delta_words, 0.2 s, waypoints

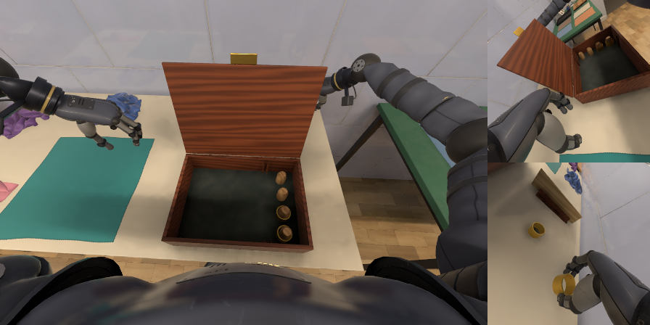R 261 460 562, 9 97 25, -94 0 35, 35, tips 16 21 124, 24 71 125, 6 71 125, -10 42 56, -22 42 51. L -319 352 289, 0 100 0, -95 0 -30, 49, tips 15 -14 125, 23 -79 125, 6 -78 125, -10 -40 66, -21 -39 60. Base. Head 0 57. Camera 555, 0 84 54, 100 0 0

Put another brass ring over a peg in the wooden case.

R right 28 up 7 near 26 tipaway 0 close 15t501517496i499491498m500491497r501500500l501499501 L near 1 tipaway 0 close 1t500499500i501500500m500501500r500500500l500500500 B500500500 E503501
